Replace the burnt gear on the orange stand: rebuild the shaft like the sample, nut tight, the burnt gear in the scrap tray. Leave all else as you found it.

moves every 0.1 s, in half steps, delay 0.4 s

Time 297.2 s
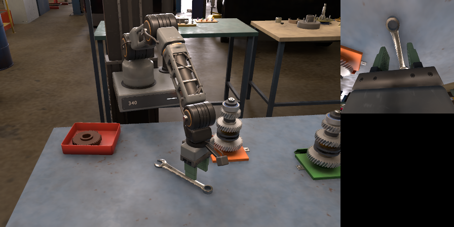C528 R521647431500600500433500426044e492552497

R500540502
R500526502
R500512500
R500504500
hold
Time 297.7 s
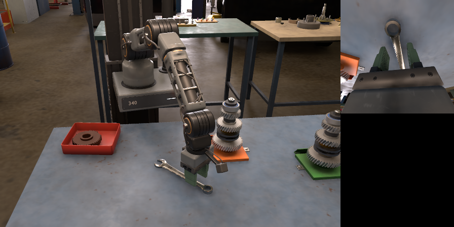C528 R521656432500600500433500426044e493558496

hold
hold
hold
R500500500500500500464
hold
hold
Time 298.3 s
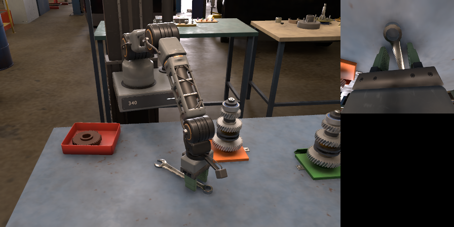C528 R521658432500600500433500426044e493559495

hold
hold
hold
hold
hold
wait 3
